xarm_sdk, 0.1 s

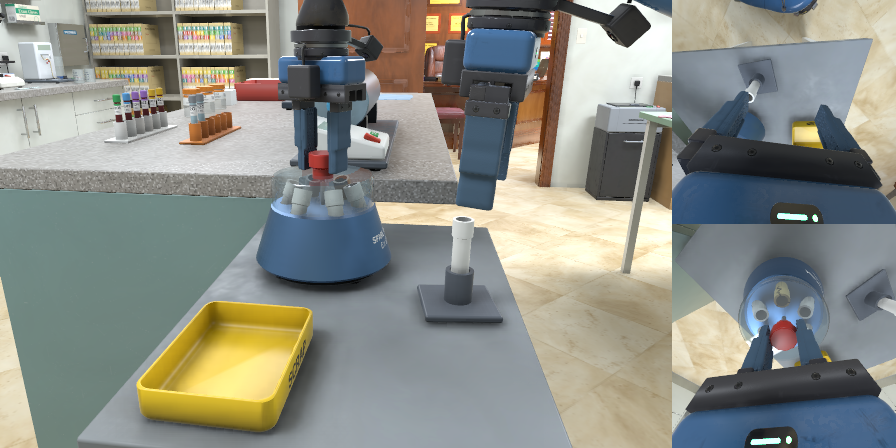R 609 43 140, 0 0 -100, -98 18 0, 35. L 399 160 162, 6 -1 -100, 0 100 -1, 94. Base. Camera 345 634 271, 37 -88 -31, -92 -38 0
right.set_servo_cartesian([608.5, 43.4, 140.0, 179.9, -0.1, -100.3])
right.set_gripper_position(314)
left.set_servo_cartesian([399.2, 160.5, 161.6, -179.2, 3.6, -180.0])
left.set_gripper_position(850)
base.move(0.0, 0.0, 0.0)

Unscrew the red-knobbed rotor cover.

right.set_servo_cartesian([608.4, 43.1, 141.6, 180.3, -0.3, -71.0])
right.set_gripper_position(228)
left.set_servo_cartesian([398.8, 160.4, 161.9, -179.2, 3.6, -180.0])
base.move(0.0, -0.1, 0.0)
